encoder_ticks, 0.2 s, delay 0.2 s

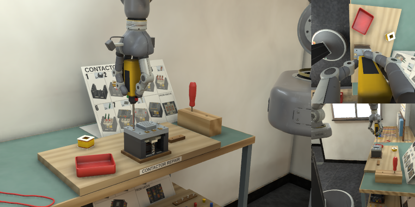R joints 28 27 22 110 -30 49 18, 573 -94 1102, 6 -4 -100, 89 -45 7, 35, tips 0 -23 174, 30 10 174, 0 36 179, -30 9 174. Torso joints 912. Base. Camera 102 807 1321, 39 -88 -25, -91 -41 1
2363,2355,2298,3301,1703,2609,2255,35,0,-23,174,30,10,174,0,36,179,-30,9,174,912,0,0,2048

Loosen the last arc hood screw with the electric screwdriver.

2362,2361,2296,3302,1702,2600,2259,20,0,3,162,30,7,173,0,9,173,-30,6,173,911,0,0,2048
